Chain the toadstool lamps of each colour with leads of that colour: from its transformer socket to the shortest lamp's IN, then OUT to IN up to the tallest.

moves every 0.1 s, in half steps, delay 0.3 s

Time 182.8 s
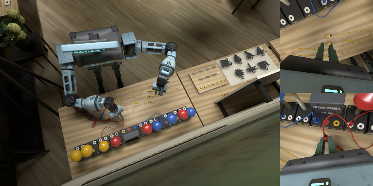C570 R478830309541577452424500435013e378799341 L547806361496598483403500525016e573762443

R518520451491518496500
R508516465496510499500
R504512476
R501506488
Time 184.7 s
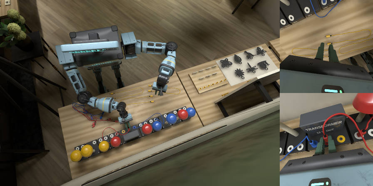C570 R491840292528563428407500464013e399802349 L547806361496598483403500525016e573762443

hold
hold
R497530503
R497540503508500502500
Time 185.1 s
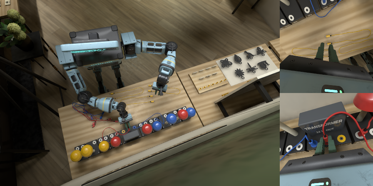C570 R491841292529562427407500463013e400803350 L547806361496598483403500525016e573762443

R497548503
R497548503509500504500
R497548503
R500544502511500505500
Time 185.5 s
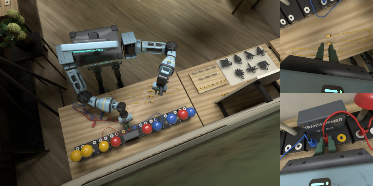C570 R491842292529562427407500463013e400804350 L547806361496598483403500525016e573762443

hold
hold
R500532502509500504500
R500520500507500504500
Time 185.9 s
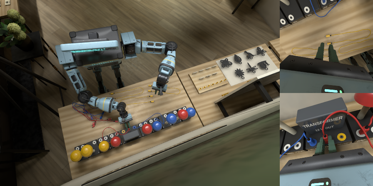C570 R491843292529562427407500463013e400805351 L547806361496598483403500525016e573762443

R500510500
R500500500504500501513e499490494
R500498500
hold
hold
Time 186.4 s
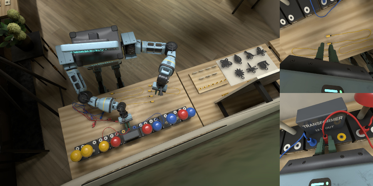C570 R491843292528563428407500464013e400804350 L547806361496598483403500525016e573762443

hold
R499496504
R498494508
R494488515
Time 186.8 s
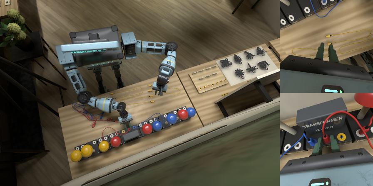C570 R491843292528563428407500464026e400803350 L547806361496598483403500525016e573762443

R490482522
R490480524
R488480526502500500510
R485480527505506503500
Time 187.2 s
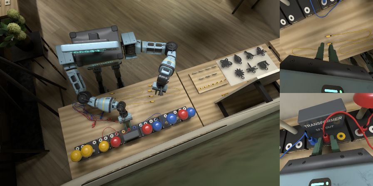C570 R490841294528563428407500464026e398803349 L547806361496598483403500525016e573762443

R485482527511514505500
R484482525519526505500
R480484524527536507500
R475488525532540506500
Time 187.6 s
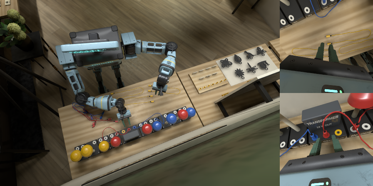C570 R487836300526565429406500465036e395804348 L547806361496598483403500525016e573762443

R472492524534542504500e535480508
R470496522535542500500e527482507
R468494521533542498500
R467496519532542495500
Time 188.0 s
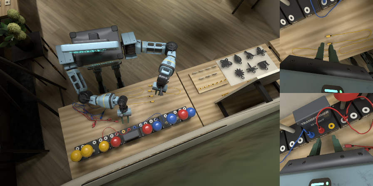C570 R483832305507578438401500489036e402801350 L547806361496598483403500525016e573762443

R467500517532542493500
R467500517531542491500e492492492
R466500514530540487500e476488480
R464500512528540484500e462492477
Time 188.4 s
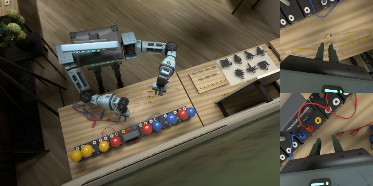C570 R475831310492592461402500521036e407798351 L547806361496598483403500525016e573762443

R465502510529542482500e456498477
R465502508527542480500e447504479
R464502506526540479500e439508481
R464504504524540477500e430512483
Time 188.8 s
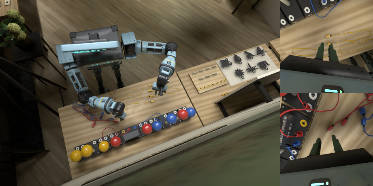C570 R468831313492599486414500551036e402797348 L547806361496598483403500525016e573762443

R465508502523542475500e423520486
R466506498519542472500e425532496
R464506495517540471500e428544509
R467510492513540470500e432548519
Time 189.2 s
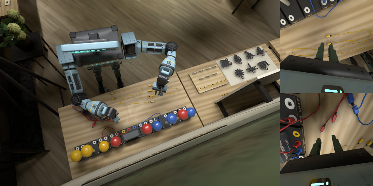C570 R460832315507600506434500576036e389798343 L547806361496598483403500525016e573762443

R470514489511542470500e434552525
R474518488509542469500
R480524487507540469500e450564544
R494530490506538468500e464564549
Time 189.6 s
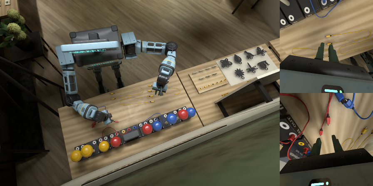C570 R452833313532594513462500592036e373807345 L547806361496598483403500525016e573762443

R506532493503534472500e474556547
R512526495498524481500
R513522497498514489500
R510516500
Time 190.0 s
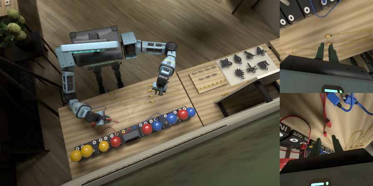C570 R448839311556583505492499600036e361820354 L547806361496598483403500525016e573762443

R506510499
R504506501500500500500
R502502500
hold
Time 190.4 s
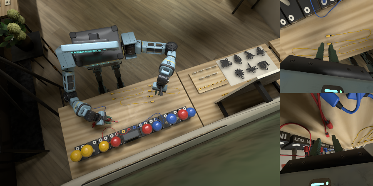C570 R451843310564577497505500600036e360826359 L547806361496598483403500525016e573762443

hold
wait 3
R518504500500496500492
R537510501500492500500
R541514500500492500500
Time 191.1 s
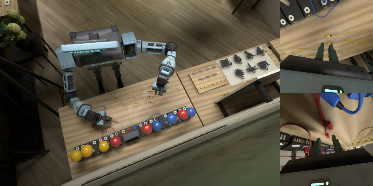C570 R451844310564577497505500600036e360826359 L547806361496598483403500525016e573762443

R533516500498494500500
R525522500
R522526501
R516524500
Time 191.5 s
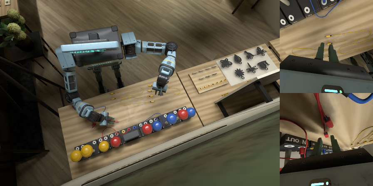C570 R458846310564577500500500600028e366826358 L547806361496598483403500525016e573762443

R508518500
R502514500
R500508500
hold
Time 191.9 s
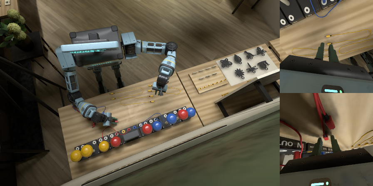C570 R463851310564577500499500600028e370826359 L547806361496598483403500525016e573762443

hold
R500504500
R500500500502500500472
hold
hold
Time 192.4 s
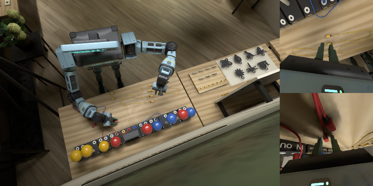C570 R463852310565576500499500600028e370827359 L547806361496598483403500525016e573762443

hold
R500496500
R500482500
R496462499500500502500
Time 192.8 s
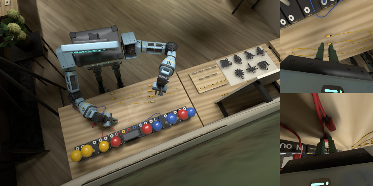C570 R463852310565576501499499600013e370827359 L547806361496598483403500525016e573762443

R489430502499496504500
R479400503499494504500e490460465
R466388504500488508500
R455384506501482513500
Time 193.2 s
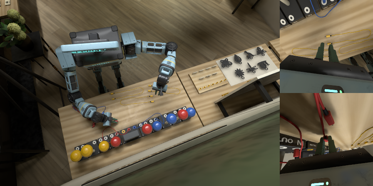C570 R462846310564577501499500600013e370826358 L547806361496598483403500525016e573762443

R447384506500478518500
R443388507497472522500e496414450
R440392508493466527500e480388446
R437394507493460531500e468364447
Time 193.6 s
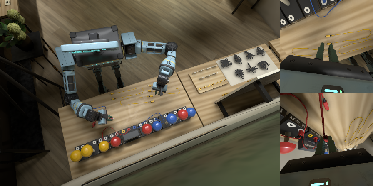C570 R454821311557582507488500599013e368815349 L547806361496598483403500525016e573762443

R441404506491460531500e471362460
R445412505489460528500e479370476
R452420505485460527500e484384490
R456426504483460527500e495394497
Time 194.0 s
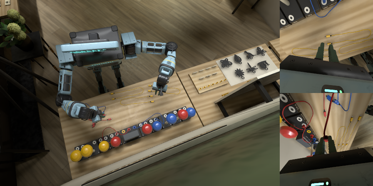C570 R441797312536592514462501593013e364791338 L547806361496599483403500525016e573762443

R460430503481460526500e495404505
R462430503478460523500e491404510
R467432502476460521500e486408515
R470438503476460521500e487416521
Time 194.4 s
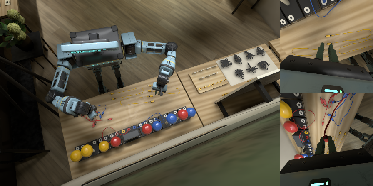C570 R430780313512599510436500577013e360765335 L547806361496599483403500525016e573762443

R475436502473460518500e483416527
R477440501472460516500e478426530
R481436502472460514500e476434531
R481442502471460511500e477452525
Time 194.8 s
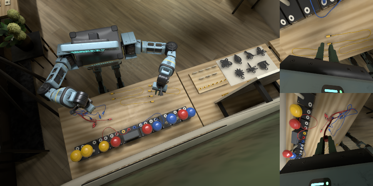C570 R423766314495600493415500553013e358744338 L547806361496599483403500525016e573762443

R485440501469460509500
R488440499470460507500
R490438500468460505500
R490438500467460500500
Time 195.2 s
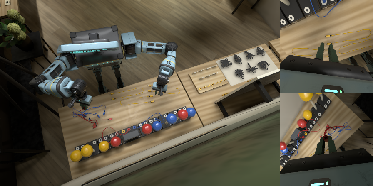C570 R418752314492594468403500524013e353730344 L547806361496598483403500525016e573762443

R492436500467460498500
R492436500468460496500
R494434501468460494500
R496428501469460493500e452504519
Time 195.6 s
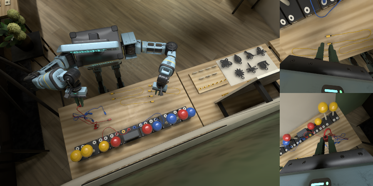C570 R416738314504584445400500493013e345727348 L547806361496598483403500525016e573762443

R498422500470462489500e456502520
R498416500472464487500
R498418500478470489500
R500424500483478492500
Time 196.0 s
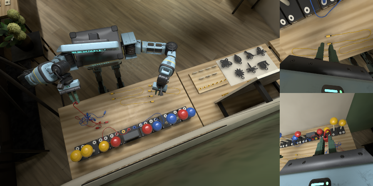C570 R415723314527568432407500463013e336727352 L547806361496598483403500525016e573762443

R500446500491488496500
R500466500
R502486500500498498500
R502496500
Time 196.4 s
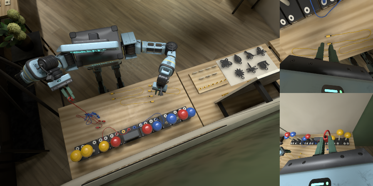C570 R415706314546555430417500445013e331727354 L547806361496598483403500525016e573762443

hold
hold
hold
hold
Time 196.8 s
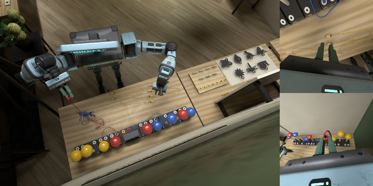C570 R415703314548554431418501443013e332726355 L547806361496598483403500525016e573762443

hold
hold
hold
hold
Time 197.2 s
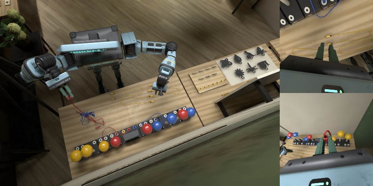C570 R415703314548554431418501443013e332726355 L547806361496598483403500525016e573762443

hold
hold
hold
hold
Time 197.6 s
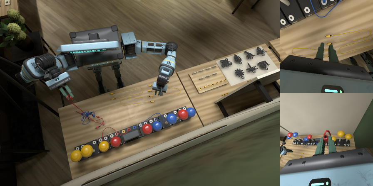C570 R415703314548555431417501443013e332726355 L547806361496598483403500525016e573762443

hold
hold
hold
hold
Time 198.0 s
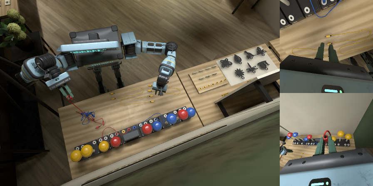C570 R415703314548555431417501443013e332726355 L547806361496598483403500525016e573762443

hold
hold
hold
hold
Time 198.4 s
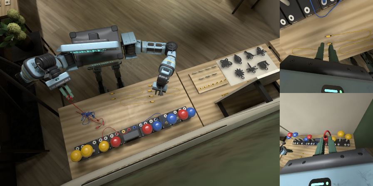C570 R415703314548555431417501443013e332726355 L547806361496598483403500525016e573762443

hold
hold
hold
hold
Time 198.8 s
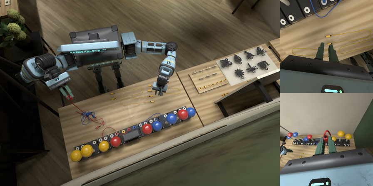C570 R415703314548555431417501444013e332726355 L547806361496598483403500525016e573762443

hold
hold
hold
hold
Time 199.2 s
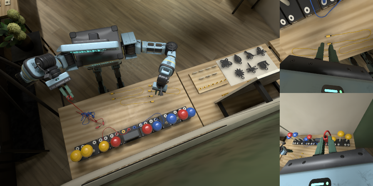C570 R415703314548555431417501444013e332726355 L547806361496598483403500525016e573762443

hold
hold
hold
hold
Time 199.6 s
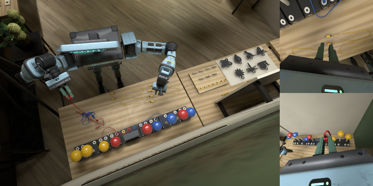C570 R415703314548555431417501444013e332726355 L547806361496598483403500525016e573762443

hold
hold
hold
hold
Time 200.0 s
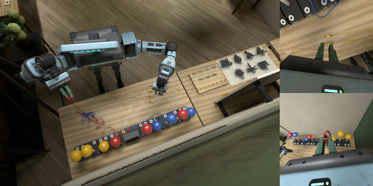C570 R415703314548555431417501444013e332726355 L547806361496598483403500525016e573762443

hold
hold
hold
hold
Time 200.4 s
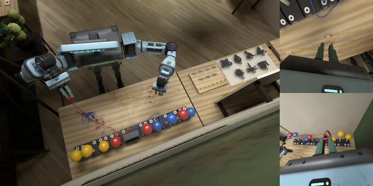C570 R415703314548555431417501444013e332726355 L547806361496598483403500525016e573762443

hold
L488488497496502501540
L473472493491506502540
L448450487487512503540
L420434481482518506500
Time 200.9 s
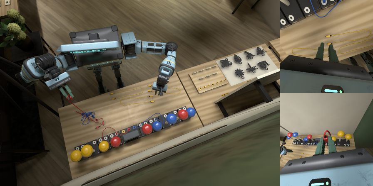C570 R415703314548555431417501444013e332726355 L547806361496598483403500525016e573762443

L399436474480520507500e492474471
L388446471479520509500
L382460469479520509500
L376470468479520511500
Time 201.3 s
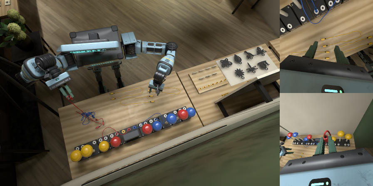C570 R415703314548555431417501444013e332726355 L536796358491596474406500533060e572760441

L374478468481520512500e482482438
L376484470481518512500e478480437
L372486469480518514500
L374490468482520514500
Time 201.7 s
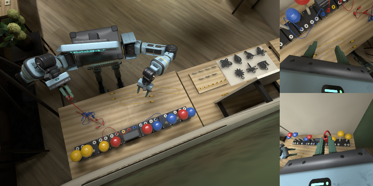C570 R415703314548555431417501444013e332726355 L510786351480590461412500547060e570756430

L374494468482520514500
L372496467482520514500e454500419
L374496468482520514500e449496422
L380498469482518516500e447504428
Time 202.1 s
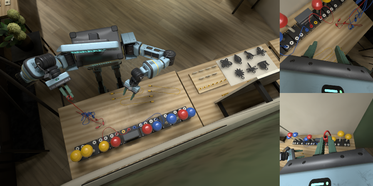C570 R415703314548555431417501444013e332726355 L483783344466582454419500559060e564752414

Re497498503 L395500473484518517500
L419500478487516513500
R500496502 L444498484491510510500
L465502492496506507500
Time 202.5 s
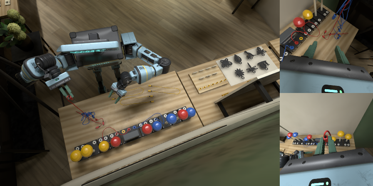C570 R415703314548555431417501444013e332726355 L454782337450570449429500570060e552752396

L483500494
L495500497
L498500500
hold
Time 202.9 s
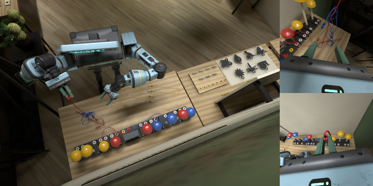C570 R415703313548555431417501444013e332726355 L441783334440563450435499576060e546755389

hold
hold
hold
hold
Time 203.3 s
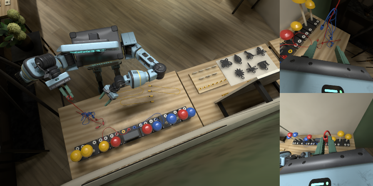C570 R415703314548555431417501444013e332726355 L440783334440562450435499576060e545755388

hold
L492510482500500498471
L482524456503500497500
L464540428506500493500
L452550410506500491500
L453544423506500491500
L463530448506500493500
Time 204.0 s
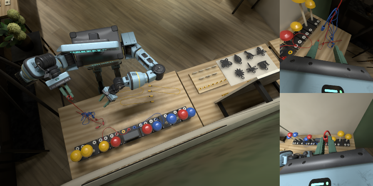C570 R415703314548555431417500444013e332726355 L438785329441564451435499576043e542757385

L480514473
L492504490
L497500497
hold
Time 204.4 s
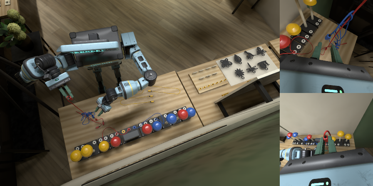C570 R415703313548555431417501444013e332726355 L428794313445570454436500577031e527760375

hold
hold
hold
L484506488506498493500
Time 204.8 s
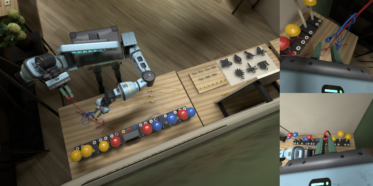C570 R415703314548555431417501444013e332726355 L427795312445570454436500577031e525760374

L469512476509498488500
L466510477510500486500e439482479
L480506487509500488500e456482487
L493500494e479488495
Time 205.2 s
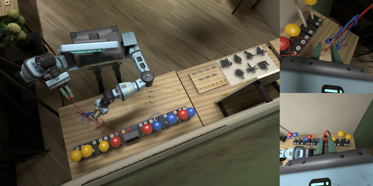C570 R415703314548555431417500444013e332726355 L425796310448573456435500576031e523760373

L500500498502500499500
L500500500
hold
L498500501500500500469
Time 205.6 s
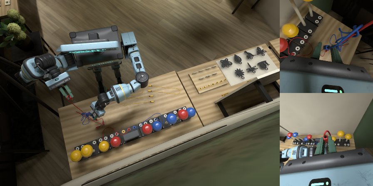C570 R415703314548555431417501444013e332726355 L421797307453578460435500576031e513757370

L500500500
hold
hold
hold
